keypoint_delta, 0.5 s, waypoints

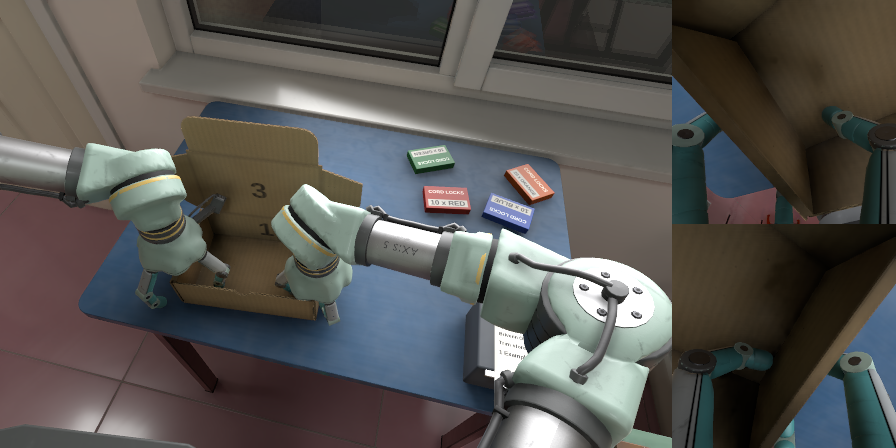R -10 609 295, 2 99 12, 99 0 -14, 13, tips 0 -21 133, 10 6 132, -9 6 132. L -229 600 320, -6 100 2, 99 6 -15, 88, tips 0 51 146, 45 -26 147, -45 -26 146. Base. Camera 620, 2 81 58, 100 -2 0

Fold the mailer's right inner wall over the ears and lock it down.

R499501501454500506547499493t500484505i523512505m476512505 L504519498488506499481491500t500507502i500500500m500500500 B500500500
